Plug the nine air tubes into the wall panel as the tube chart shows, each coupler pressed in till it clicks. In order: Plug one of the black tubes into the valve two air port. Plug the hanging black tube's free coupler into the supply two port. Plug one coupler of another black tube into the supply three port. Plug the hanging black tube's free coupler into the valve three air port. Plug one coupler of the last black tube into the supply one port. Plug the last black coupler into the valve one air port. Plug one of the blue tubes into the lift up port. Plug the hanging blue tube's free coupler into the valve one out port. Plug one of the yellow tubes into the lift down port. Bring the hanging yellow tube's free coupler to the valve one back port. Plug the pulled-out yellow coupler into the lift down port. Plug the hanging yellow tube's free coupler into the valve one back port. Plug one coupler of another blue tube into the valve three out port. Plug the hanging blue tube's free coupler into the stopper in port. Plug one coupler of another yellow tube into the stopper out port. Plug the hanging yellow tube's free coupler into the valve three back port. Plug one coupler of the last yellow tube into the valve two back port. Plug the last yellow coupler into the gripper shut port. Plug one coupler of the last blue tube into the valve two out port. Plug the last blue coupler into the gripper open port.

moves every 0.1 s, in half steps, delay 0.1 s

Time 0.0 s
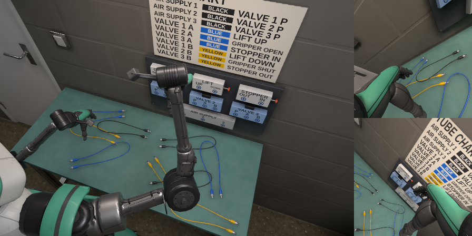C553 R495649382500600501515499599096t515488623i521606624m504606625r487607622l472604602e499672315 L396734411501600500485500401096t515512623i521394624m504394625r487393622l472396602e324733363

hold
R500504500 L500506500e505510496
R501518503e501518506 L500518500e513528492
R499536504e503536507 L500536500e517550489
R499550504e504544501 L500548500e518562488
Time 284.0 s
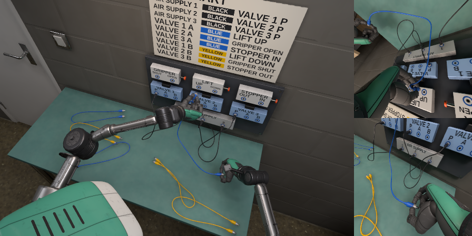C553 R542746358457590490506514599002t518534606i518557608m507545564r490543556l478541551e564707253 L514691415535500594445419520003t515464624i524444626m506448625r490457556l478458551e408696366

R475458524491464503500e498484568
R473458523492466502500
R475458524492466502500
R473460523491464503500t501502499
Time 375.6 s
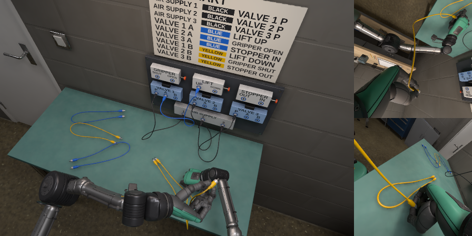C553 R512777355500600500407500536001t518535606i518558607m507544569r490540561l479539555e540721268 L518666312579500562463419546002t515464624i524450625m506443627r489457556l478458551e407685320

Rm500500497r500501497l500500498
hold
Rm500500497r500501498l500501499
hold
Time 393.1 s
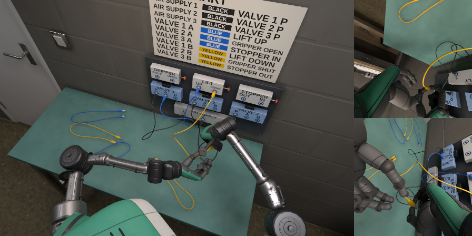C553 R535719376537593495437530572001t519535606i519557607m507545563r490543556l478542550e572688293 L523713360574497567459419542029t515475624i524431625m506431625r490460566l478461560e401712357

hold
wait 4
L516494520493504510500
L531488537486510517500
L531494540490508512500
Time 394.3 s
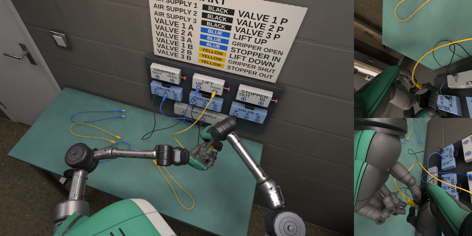C553 R535719376537593495437530572001t519535606i519557607m507545563r490543556l478542550e572688293 L529713369577508564468419549029t515475624i524431625m506431625r490460566l478461560e407709358

L495508508
L498504503
hold
hold
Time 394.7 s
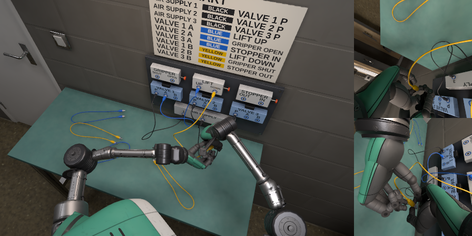C553 R535719376537593495437530572001t519535606i519557607m507545563r490543556l478542550e572688293 L528715371577508564467419549029t515475624i524431625m506431625r490460566l478461560e405711358

Lt500495500i500504500m500504500
hold
L500500500t500495500i500504500m500504500
Lt500496500i500504500m500504500
Lt500496500i500504500m500504500
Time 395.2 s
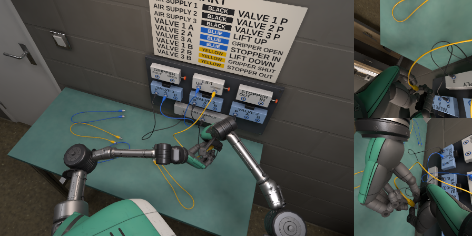C553 R535719376537593495437530572001t519535606i519557607m507545563r490543556l478542550e572688293 L528715371577508564467419549020t515471624i524435625m506435625r490460566l478461560e405711358

Lt500496500i500504500m500504500
Lt500496500i500504500m500504500
Lt500496500i500504500m500504500
Lt500496500i500505500m500505500
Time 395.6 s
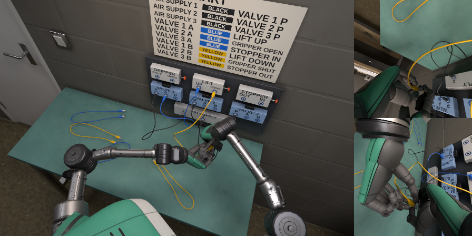C553 R535719376537593495437530572001t518535606i519557607m507545563r490543556l478542550e572688293 L528715371577508564467419549011t515466624i524440625m506440625r490460566l478461560e406711358

Lt500495500i500503500m500505500
Lt500499500i499501500m500501500
Lt500492497i499503498m500503498r500499499l500499499
Lt501486494i498507497m499506496r500500497l501500497
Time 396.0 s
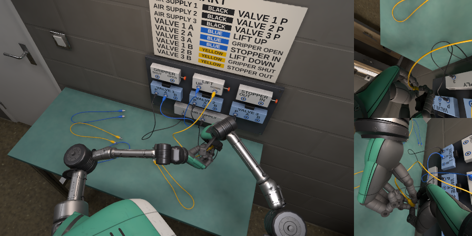C553 R535719377537593495437530572001t518535606i519557607m507545563r490543556l478542550e572688293 L528715371577508564467419549006t515464625i524442626m506443626r490460566l478461560e405711358

Lt502483494i498509497m499508496l501499497
Lt502485494r500500497
Lr500500497l501500498
Li498510497l500500498
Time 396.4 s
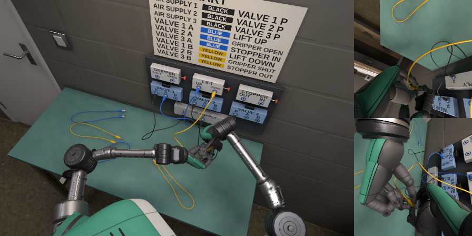C553 R535719376537593495437530572001t518535606i519557607m507545563r490543556l478542550e572688293 L528715371577508564467419549003t515461624i524442626m506443625r490460563l479460557e405711358

Lr500500497l500500498
hold
Rt500504499i501496498 Lt501488496i498509496m500506497r500499497l500499498
Rt499500500i500499500 Lt501489496l500499498
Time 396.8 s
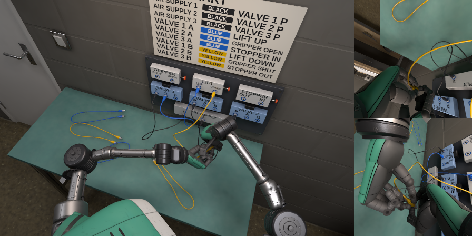C553 R535719376537593495437530572001t518535606i519557607m507545563r490543556l478542550e572688293 L528715371577508564467419549003t515461624i524442626m506444625r490460560l479460554e405711358

Rt500499500i500501500 Li498508497r500499498l500499498
Rt500498500i500501500 Lt501489497i499507498m500505498r500499498l500499498
Ri500502500 Lt501490497
Rt500497500i499503499 Lr500499499
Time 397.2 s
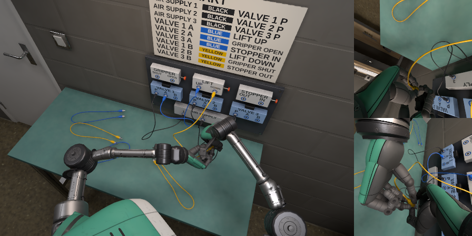C553 R535719376537593495437530572004t518533606i519559607m507545563r490543556l478542550e572688293 L528715371577508564467419549004t515462624i524442626m506444625r490459557l478459552e406711358

Rt500493501i499507500m500499504r500498504l500499503 Lr500498499
Rt500495501m500498507
Rt499498500m500498507r500498507l501498506
Rm500500506l501499503 Lm500504498
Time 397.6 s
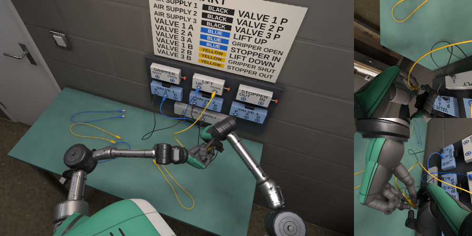C553 R535719376537593495437530572013t518527607i518566607m507543568r490541559l478541553e572688293 L528715371577508564467419549003t515462624i524442626m506444625r490457556l478458551e406711358

Rm500501504r500500504l501498503
R502498501m500501503r500500502l501499503 Lt501491497
R505490508r500500502 L487500508500496500500
R510476518r500500502 L466502523501490498500
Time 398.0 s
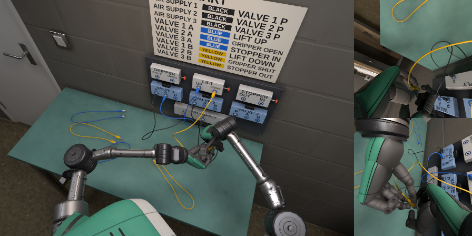C553 R535719377537593495437530572012t517527607i518566607m507544573r490541564l479539558e572688293 L528715371577508564467419549004t515462624i524443626m506443625r490457556l478458551e405711358

R530470512l500500501 L443504537501482498500
R565474492i500499500 L428506548503476499500
R576490468497502505500m500500501 L423504552504474498500
R556508451488506514500 L423504552504474498500
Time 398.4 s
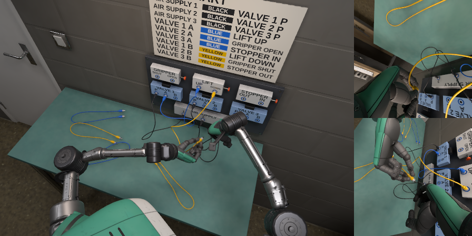C553 R544714377537593494437530572013t517528607i517566608m507544574r490541566l479539559e572687292 L515716380567506574460419543004t514462624i524443626m506443625r490457556l478458551e397712356

R534518441481510521500 L422506554504474498500
R525520435477510524500 L421506556502474497500
R525520435477510524500 L421506556502474497500
R525520440479510522500 L423506552503474499500
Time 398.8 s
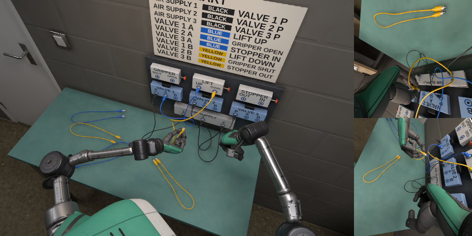C553 R552718364522596481437529572012t517528607i517566608m507544574r490541566l479539559e580692284 L498717393552503585451419532004t514462624i524443626m506443625r490457556l478458551e384713352

R520516455485508516500e517510470 L431504558503476499500e467496481
L447504570503478499500e479496489
R502500497 L471504584503484499500t502489496i498506498m500506498e503498502
L503504590501492498500
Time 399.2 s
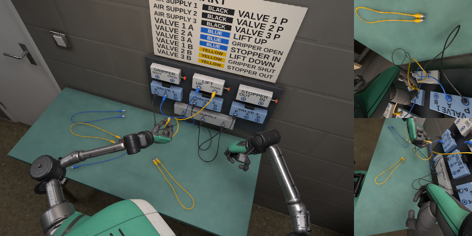C553 R554720356512595472437529572012t517528607i517566608m507544574r490541566l479539559e584694278 L484718407537500593446419522004t514462624i524443626m506443625r490457556l478458551e377713348

L521500581
L524500559
L518498535
L510498518
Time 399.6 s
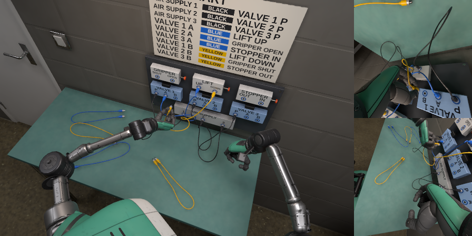C553 R555720356512595472437529572012t517528607i517566608m507544574r490541566l479539559e584694278 L488719423535500594445419521003t515461624i524442626m506444625r490457556l478458551e384714352

L502498508500500500500
hold
hold
hold
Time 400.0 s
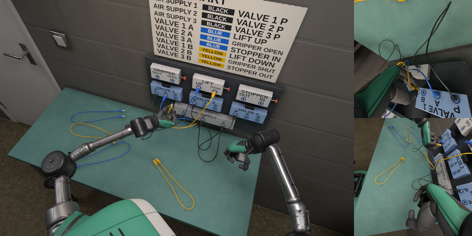C553 R554720356512595472437529572012t517528607i517566608m507544574r490541566l479539559e584694278 L489719424535500594445419521003t515461624i524442626m506444625r490457556l478458551e386713352

hold
hold
hold
hold
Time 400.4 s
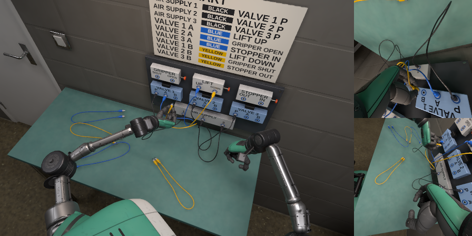C553 R554720356512595472437529572012t517528607i517566608m507544574r490541566l479539559e584694278 L489719424535500594445419521003t515461624i524442626m506444625r490457556l478458551e386713352

hold
hold
hold
hold
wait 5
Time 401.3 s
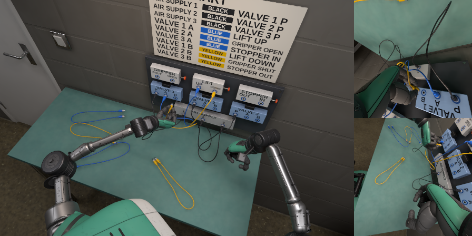C553 R554720356512595472437529572012t517528607i517566608m507544574r490541566l479539559e584694278 L489719424535500594445419521003t515461624i524442626m506444625r490457556l478458551e386714352

hold
hold
hold
hold
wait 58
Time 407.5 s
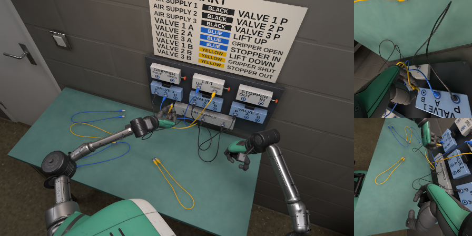C553 R554720356512595472437529572012t517528607i517566608m507544574r490541566l479539559e584694278 L489719424535500594445419521003t515461624i524442626m506444625r490457556l478458551e386714352

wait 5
L505496522493498503500
L509492542490498505500t502485495i498509497m500507497
R500500500 L511494534t502484494m500508496
L511498517497500501500
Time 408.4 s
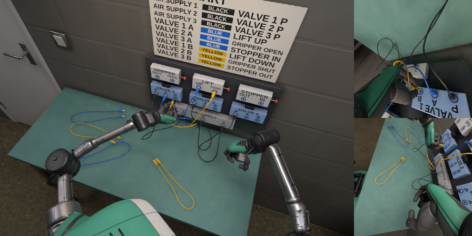C553 R554720356512595472437529572012t517528607i517566608m507544574r490541566l479539559e584694278 L490718430534505594446419524003t515461624i524442626m506444625r490457556l478458551e389712354

L509500508i498510496
L507500507
L506500509
L503500509
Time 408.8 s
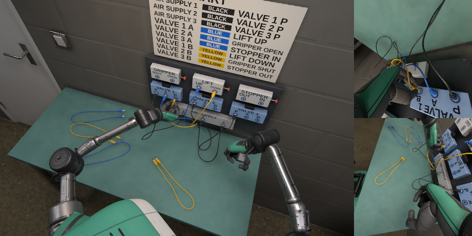C553 R554720356512595472437529572012t517528607i517566608m507544574r490541566l479539559e584694278 L492718432534506594446419525002t515461624i525442626m506444625r490457556l478458551e393712355

L500500507
hold
L499500504
hold
